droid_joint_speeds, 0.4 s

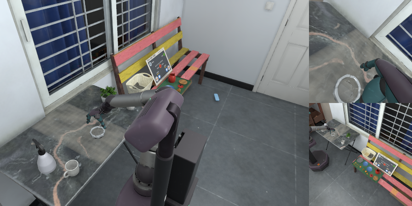R joints 80 36 66 106 -30 26 -11, 522 -176 835, 1 0 -100, 100 9 1, 96, tips 15 -13 123, 24 106 124, 6 106 125, -10 40 67, -22 39 60. Torso joints 503. Base. Camera -186 523 1771, 33 -71 -62, -88 -47 7

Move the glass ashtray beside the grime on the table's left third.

[-0.14, 0.05, -0.19, 0.05, -0.09, -0.15, 0.05, 0.00, 0.000, 0.000, 0.000, 0.000, 0.000, 0.000, 0.000, 0.000, 0.000, 0.000, 0.000, 0.000, 0.000, 0.000, 0.000, 0.000, 0.000, 0.000, 0.000]
